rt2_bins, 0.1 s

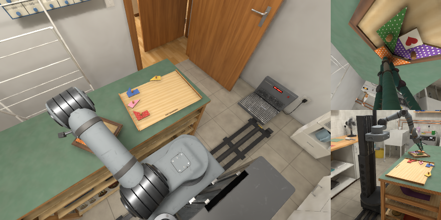R 540 344 62, 39 36 -85, -63 -57 -53, 17. Base. Camera -2 130 840, 45 -30 -84, -56 -83 0

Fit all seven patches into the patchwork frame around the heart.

0 128 128 126 128 128 128 229 128 128 128
